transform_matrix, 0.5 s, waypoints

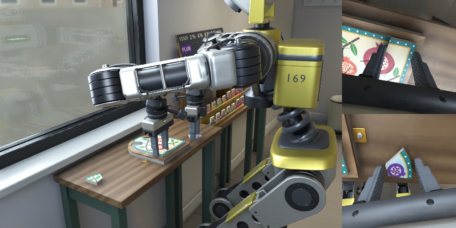R 284 -125 22, 0 -1 -100, 10 -99 1, 52. L 334 73 35, -1 -8 -100, 17 98 -8, 44. Base. Camera -106 953 488, 39 -86 -32, -91 -40 -3
right matrix: 0.995 0.102 0.000 0.284 0.102 -0.995 -0.005 -0.125 0.000 0.005 -1.000 0.022; gripper: 0.052
left matrix: -0.986 0.167 -0.008 0.334 0.167 0.983 -0.075 0.073 -0.004 -0.076 -0.997 0.035; gripper: 0.044
base: 0.000 0.000 0.000

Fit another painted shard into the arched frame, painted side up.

right matrix: 0.995 0.102 0.000 0.284 0.102 -0.995 -0.005 -0.125 0.000 0.005 -1.000 0.025; gripper: 0.037
left matrix: -0.986 0.167 -0.008 0.334 0.167 0.983 -0.075 0.073 -0.004 -0.075 -0.997 0.038; gripper: 0.059
